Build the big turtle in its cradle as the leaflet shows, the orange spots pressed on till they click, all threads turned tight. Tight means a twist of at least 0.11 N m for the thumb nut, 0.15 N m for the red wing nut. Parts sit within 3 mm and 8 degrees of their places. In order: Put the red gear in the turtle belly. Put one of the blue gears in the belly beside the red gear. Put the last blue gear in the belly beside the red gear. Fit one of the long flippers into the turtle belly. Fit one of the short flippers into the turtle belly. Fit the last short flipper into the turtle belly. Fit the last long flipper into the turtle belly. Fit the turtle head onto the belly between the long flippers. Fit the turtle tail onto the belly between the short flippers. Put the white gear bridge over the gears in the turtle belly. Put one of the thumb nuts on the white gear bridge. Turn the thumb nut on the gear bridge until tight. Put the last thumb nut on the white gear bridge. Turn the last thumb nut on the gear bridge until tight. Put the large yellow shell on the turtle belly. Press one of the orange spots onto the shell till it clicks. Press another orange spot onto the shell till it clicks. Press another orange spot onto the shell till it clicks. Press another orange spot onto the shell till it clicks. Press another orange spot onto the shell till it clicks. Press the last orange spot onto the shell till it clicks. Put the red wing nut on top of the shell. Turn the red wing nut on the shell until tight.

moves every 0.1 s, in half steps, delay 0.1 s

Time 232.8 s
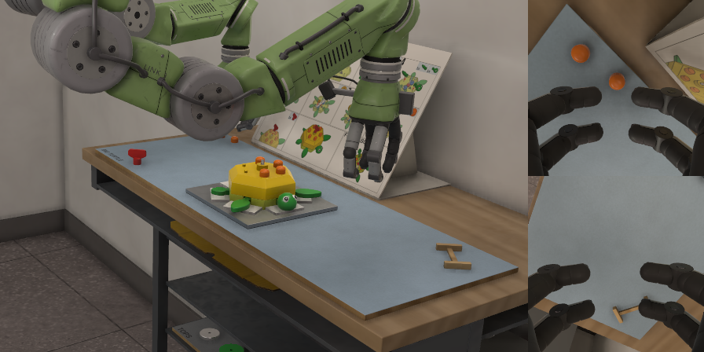C519 R543604551500600500538500593040t519472631i518528631m482528631r482472631e480569518 L487626689501600500598499481023t519520631i518480631m482481631r482520630e436558631

hold
L499504498
L499514498
L501524498
L501528498
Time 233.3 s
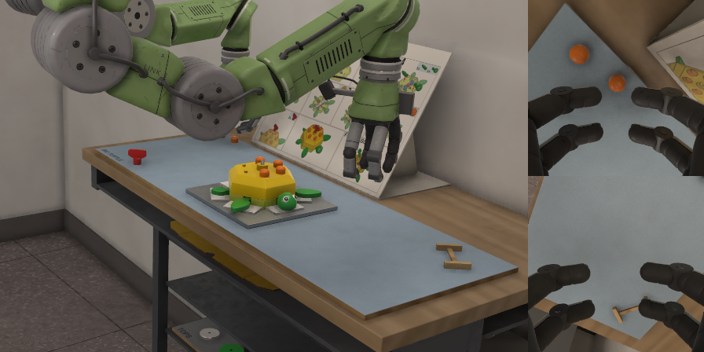C519 R543604551500600500538500593040t519472631i518528631m482528631r482472631e480569518 L487627689500600500598500481023t519520631i518480631m482481631r482520630e436558631

L499524498
L499516498
L498506499
L499502498
